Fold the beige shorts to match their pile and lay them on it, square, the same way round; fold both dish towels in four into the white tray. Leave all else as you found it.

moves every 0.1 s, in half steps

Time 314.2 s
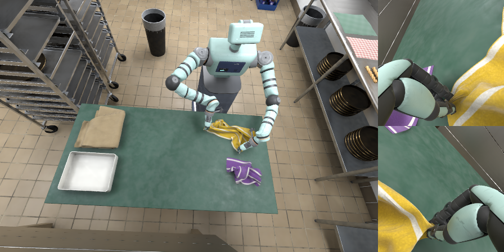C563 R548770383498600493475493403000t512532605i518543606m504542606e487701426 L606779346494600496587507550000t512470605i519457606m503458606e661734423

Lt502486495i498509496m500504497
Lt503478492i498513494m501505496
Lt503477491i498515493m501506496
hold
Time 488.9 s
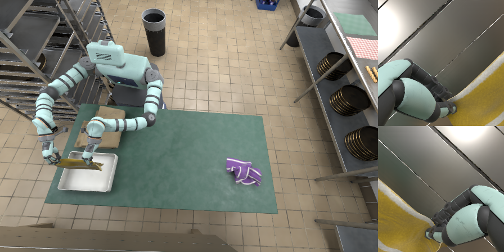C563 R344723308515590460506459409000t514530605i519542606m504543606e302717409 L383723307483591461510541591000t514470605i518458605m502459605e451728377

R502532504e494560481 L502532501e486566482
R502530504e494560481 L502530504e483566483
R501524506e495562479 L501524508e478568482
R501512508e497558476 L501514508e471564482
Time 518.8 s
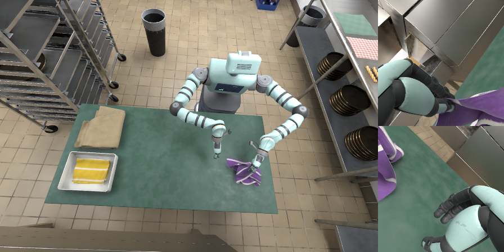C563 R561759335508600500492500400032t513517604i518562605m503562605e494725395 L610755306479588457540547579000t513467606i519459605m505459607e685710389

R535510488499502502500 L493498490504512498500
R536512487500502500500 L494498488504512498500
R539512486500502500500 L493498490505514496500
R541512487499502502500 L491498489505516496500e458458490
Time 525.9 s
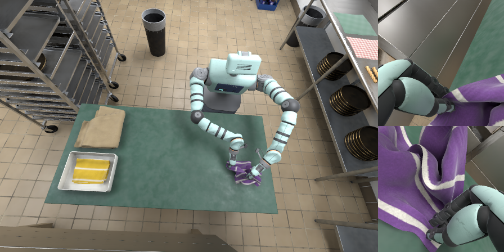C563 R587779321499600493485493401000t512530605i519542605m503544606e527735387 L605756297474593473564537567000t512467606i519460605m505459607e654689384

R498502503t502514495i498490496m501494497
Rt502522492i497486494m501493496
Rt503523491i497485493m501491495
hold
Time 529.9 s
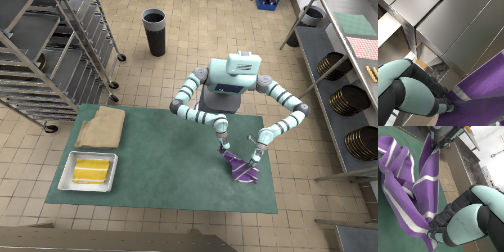C563 R564742335489598482551490415000t511531605i517540605m503542606e494719395 L605741311480586453535551579000t513467606i518459605m505459607e684706389

R477446518497484505500 L487456515501506498500e494468505
R477446518497482505500 L487452515503506500500
R477446518497482508500 L487448515502506501500
R480446518497484508500 L485448514500506500500
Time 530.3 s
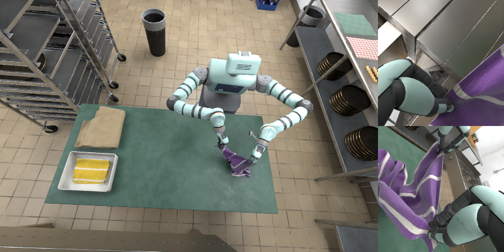C563 R560732338487597479561491421000t511531605i517540605m503542606e489714399 L602732313478587455538550578000t513467606i518459605m505459607e684699391

R481446516497484505500 L485446514501504498500
R481444516497484505500 L485446514501504498500
R481444516495486507500 L484444513501504498500
R482446514495486507500 L484444513503504500500
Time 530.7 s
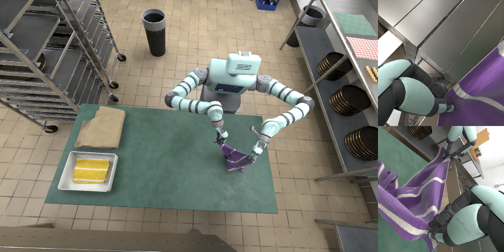C563 R555719341486595473571491431000t511532605i517540605m503542606e486709401 L598720316478587457541549577000t513467606i518459605m505459607e682693392

R484446516497486505500 L484446513502506501500
R484448513497488505500 L485448511500506500500e485476504
R486450512497488505500 L485448511
R486452512498488503500 L485448511500504500500
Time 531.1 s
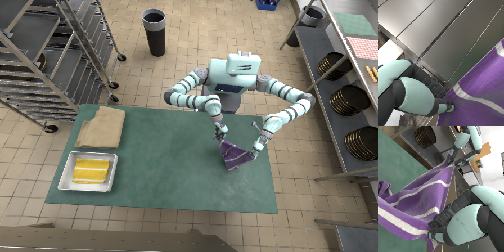C563 R552708343485594469578492438000t511532605i517540605m503542606e486704403 L594709318476588458544548576000t512467606i518459605m505459607e679688394

R486454512498488503500 L486450510
R489456512497490505500 L487454508501502498500
R490458510495492504500 L487456508503504500500
R490462510498492503500 L489460509
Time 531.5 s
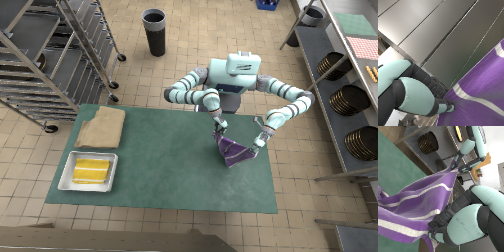C563 R550700345485593466582493444000t511532605i517540605m503542606e485700405 L592700319476588460546547575000t512467606i518459605m505459607e675684394

R493468510499492502500 L490464507500502500500
R495480507 L494478505
R498492503499498502500
hold
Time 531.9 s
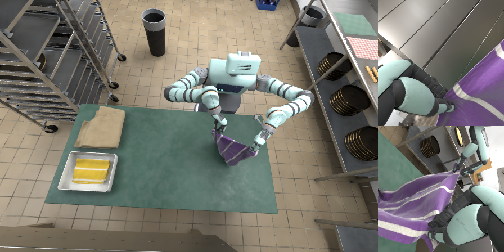C563 R548696346486593465585493447000t511532605i517540605m503542606e486698405 L590696320476588460547547575000t512467606i518459605m505459607e674682394

hold
hold
R502496504
L502496504
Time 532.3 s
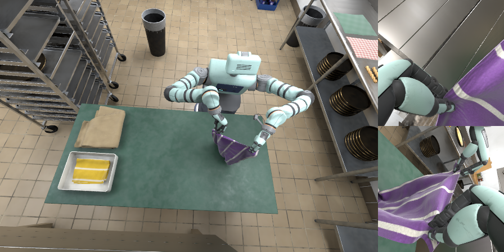C563 R549696346486592465585493447000t511532605i517540605m503542606e486698405 L590696320476588460547547575000t512467606i518459605m505459607e674682394

hold
hold
hold
hold
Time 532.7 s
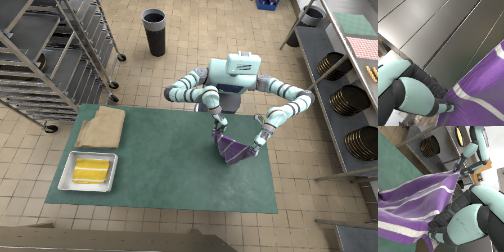C563 R549696346486592465585493447000t510532605i517540605m503542606e486698405 L590696320476588460547547575000t512467606i518459605m505459607e674682394

hold
hold
L500496503
R501486506e502488504 L501484506e497502493
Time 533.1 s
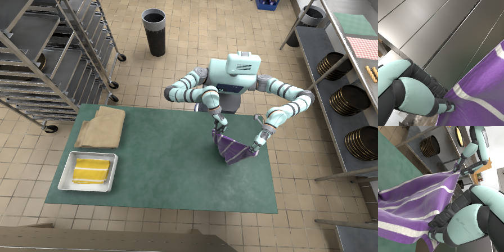C563 R549696346486593465585493447000t511532605i517540605m503542606e486698405 L590696320476588460547547575000t512467606i518459605m505459607e674682394

R501468508498500499500e502468511 L501466508497500500500e499500492
R502450511e504452518 L503450510e495490494
R501446508e510448514 L501444508e489490492
R500442503499500502500e513446512 L499442504e483486493
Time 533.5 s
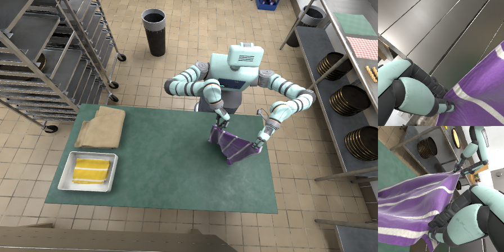C563 R549684347486592464585492448000t511532605i517540605m503542606e487688409 L590684322476588459547548574000t512467606i518459605m505459607e673680394

R500456500e511458508 L501458498e486486495
R500464497e509464509 L500466497e488486496
R500462497e509460509 L500464497e487484498
R498470499501500498500e507464507 L501472498e487488498
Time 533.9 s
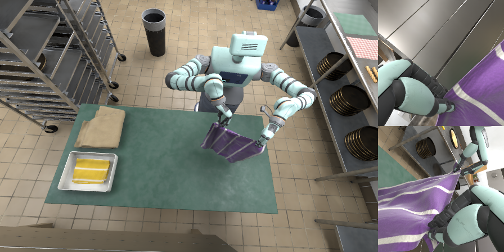C563 R549677346486592464585493448000t511532605i517540605m503542606e488678412 L590677321476588459547548575000t512467606i518459605m505459607e671675393

R500486500e506480502 L501488498502500501500e489504492
R501498498e505498496 L500500497e489516492
L500502497e491516491
R500496500500500500500 Le495504497
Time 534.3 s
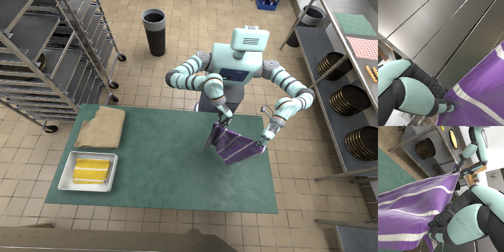C563 R549676346486593465585493448000t511532605i517540605m503542606e489675413 L590676320475588460547547575000t512467606i518459605m505459607e669677393

hold
hold
hold
hold
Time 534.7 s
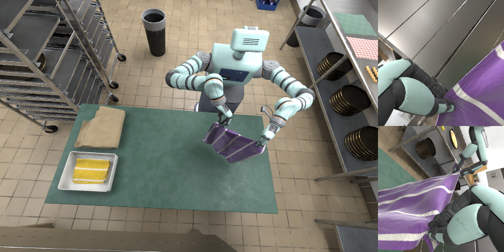C563 R549676346486592465585493448000t511532605i517540605m503542606e489675413 L590676320475588460546547575000t512467606i518459605m505459607e670677392

hold
hold
hold
hold
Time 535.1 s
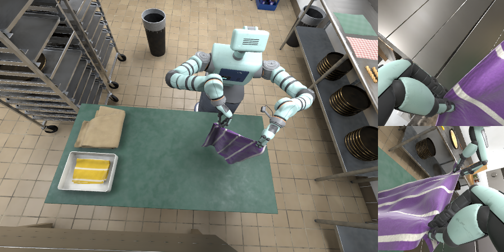C563 R549676346486593465585493448000t511532605i517540605m503542606e489675413 L590676320475588460547547575000t512467606i518459605m505459607e670677392

hold
hold
hold
hold
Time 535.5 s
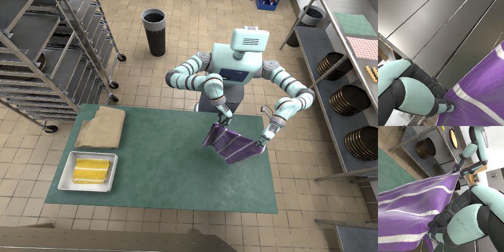C563 R549676346486592465585493448000t511532605i517540605m503542606e489675413 L590676320475588460546547575000t512467606i518459605m505459607e670677393

hold
hold
hold
hold
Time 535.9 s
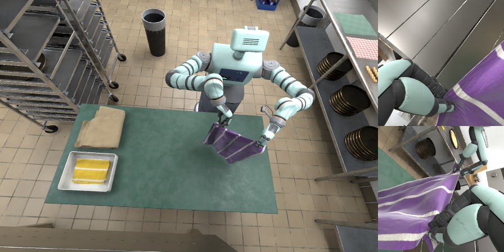C563 R549676346486593465585493448000t511532605i517540605m503542606e489675413 L590676320475588460546547575000t512467606i518459605m505459607e670677393

hold
hold
hold
hold
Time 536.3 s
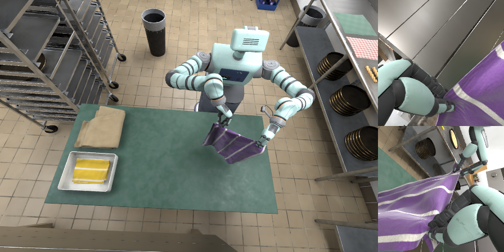C563 R549676346486592465585493448000t511532605i517540605m503542606e489675413 L590676320475588460546547575000t512467606i518459605m505459607e670677393

hold
hold
hold
hold
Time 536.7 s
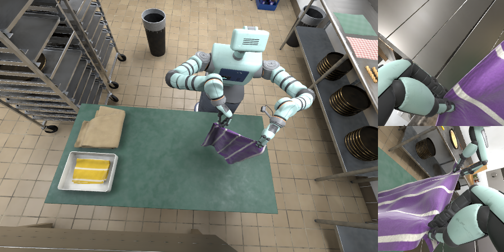C563 R549676346486592465585493448000t511532605i517540605m503542606e489675413 L590676320475588460546547575000t512467606i518459605m505459607e670677393

hold
hold
hold
hold
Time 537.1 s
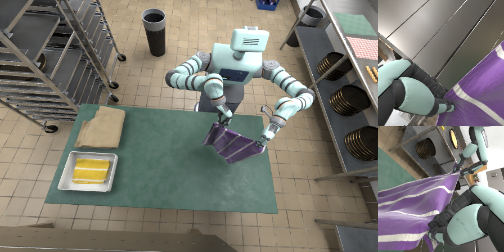C563 R549676346486592465585493448000t511532605i517540605m503542606e489675413 L590676320475588460546547575000t512467606i518459605m505459607e670677393

hold
hold
hold
hold
R501508506 L503502507
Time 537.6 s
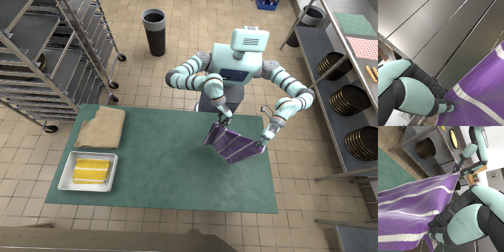C563 R549676346486592465585493448000t511532605i517540605m503542606e489675413 L590676320475588460546547575000t512467606i518459605m505459607e670677393

R503520510 L504506508
R505524511502500501500 L506508509
R506522512503500500500 L506508512
R508522513 L507510515
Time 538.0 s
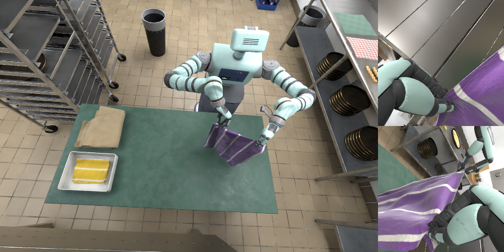C563 R550682348486593466585493447000t510532605i517540605m503542606e487678413 L591678322475588460546547575000t512467606i518459605m505459607e672678393

R508520516 L508510516
R509518519501500498500 L512512518
R511516523 L514512522501500498500
R516514526503500500500 L515512528
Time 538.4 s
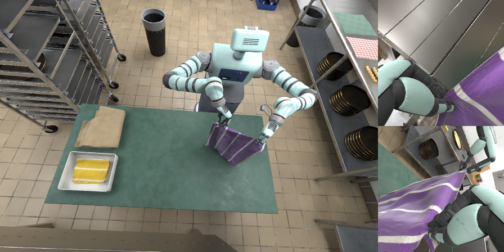C563 R552687352487593466585493447000t510532605i517540605m503542606e485680414 L594682326476588460547547575000t512467606i518459605m505459607e676679394

R518512530503500500500 L518512530501500498500
R520512534503500500500 L521514532504500498500
R522512535504500498500 L522516535
R522514535 L522516535
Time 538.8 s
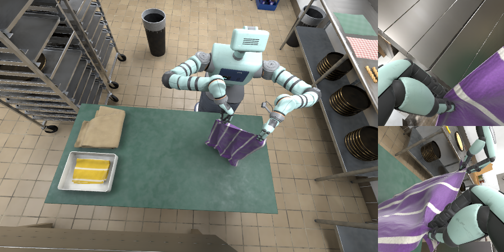C563 R557690358487594468585493447000t510532605i517540605m503542606e484680415 L598686333477589461547545576000t512467606i518459605m505459607e683680398

R520516534 L520518534504502498500
R518520533504500498500 L518522533505502496500
R517522532505500496500 L517522532505500496500
R517524532505500496500 L518524530505500496500
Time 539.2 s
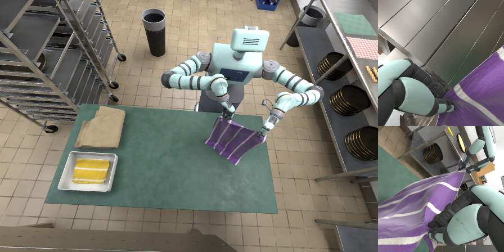C563 R561695365489595470584493447000t510532605i517540605m503542606e482681415 L602691340478591464548542577000t512467606i518459605m505459607e689681401

R518524530505498496500 L518526530505500496500
R516526529504498498500 L516528529507500497500
R516528529504500498500 L516530529507500497500
R516530529505500496500 L516530529505500496500
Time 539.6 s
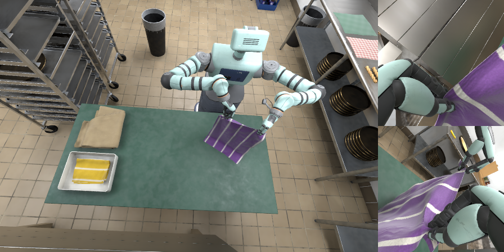C563 R565702371491596473584493447000t510532605i517540605m503542606e482683415 L606698346480593468549538579000t512467606i518459605m505459607e694682405

R516530529505500496500 L516530529505500496500
R516528529505500496500 L516530529505500496500
R516528529 L516528529505500496500
R516528529504498498500 L516528529508500496500
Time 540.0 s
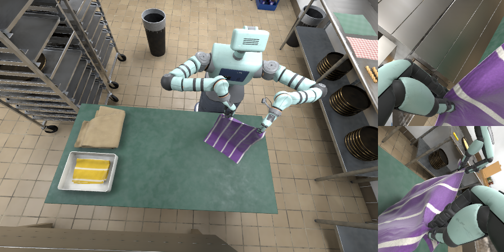C563 R568709377493597476585493447000t510532605i517540605m503542606e482685415 L610706352483594471550534580000t512467606i518459605m505459607e698684408

R516526529507498497500 L515528528508500496500
R515526528507500497500 L516526526506500495500
R515526528505500496500 L516526526506500495500
R515524528505500496500 L513526526508500496500
